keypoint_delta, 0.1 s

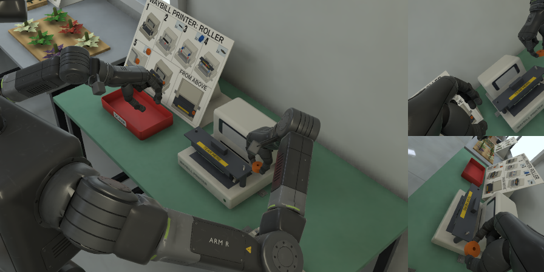R 131 900 903, 0 100 0, -52 0 86, 11, tips 16 28 124, 16 64 125, 6 45 62, -10 43 56, -22 42 51. L -147 814 1047, 34 94 6, -84 33 -43, 28, tips 15 -25 124, 23 -68 125, 7 -68 125, -10 -40 66, -21 -39 60. Base. Camera 1052, 0 66 75, 100 1 0

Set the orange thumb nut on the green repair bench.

R538518466492500509508500492t502517495i502482494m500499501r500500500l501499501 L531511492489502501495501508t500500500i500500500m500500500l500500499
